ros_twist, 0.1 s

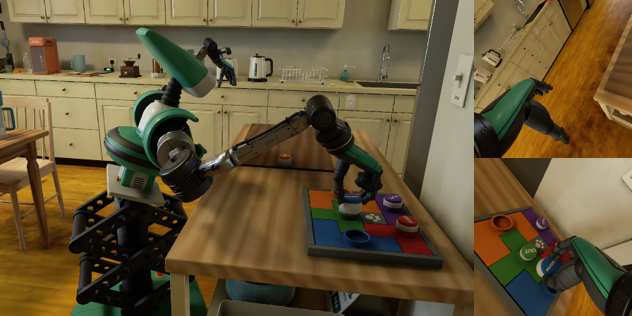R 413 -677 957, 0 1 -100, 99 -14 0, 36, tips 16 20 124, 24 71 126, 7 70 125, -10 43 56, -22 42 51. L 510 510 1057, 0 0 -100, -87 -49 0, 96, tips 15 12 123, 21 -106 124, 4 -106 125, -12 -107 122, -28 -104 102. Base. Camera -79 -1268 1284, 33 89 -32, 94 -34 2

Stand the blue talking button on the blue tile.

right_twist: {linear: {x: -0.046, y: -0.136, z: -0.041}, angular: {x: 0.00, y: 0.00, z: 0.00}}
right_gripper: {position: 0.021}
right_thumb: {thumb_x: 0.000, thumb_y: 0.000, thumb_z: 0.000}
right_index: {index_x: 0.000, index_y: 0.000, index_z: 0.000}
right_middle: {middle_x: 0.000, middle_y: 0.000, middle_z: 0.000}
right_ring: {ring_x: 0.000, ring_y: 0.000, ring_z: 0.000}
right_little: {little_x: 0.000, little_y: 0.000, little_z: 0.000}
left_twist: {linear: {x: 0.000, y: 0.000, z: 0.000}, angular: {x: 0.00, y: 0.00, z: 0.00}}
left_gripper: {position: 0.096}
left_thumb: {thumb_x: 0.000, thumb_y: 0.000, thumb_z: 0.000}
left_index: {index_x: 0.000, index_y: 0.000, index_z: 0.000}
left_middle: {middle_x: 0.000, middle_y: 0.000, middle_z: 0.000}
left_ring: {ring_x: 0.000, ring_y: 0.000, ring_z: 0.000}
left_little: {little_x: 0.000, little_y: 0.000, little_z: 0.000}
cmd_vel: {linear: {x: 0.000, y: 0.000}, angular: {z: 0.00}}
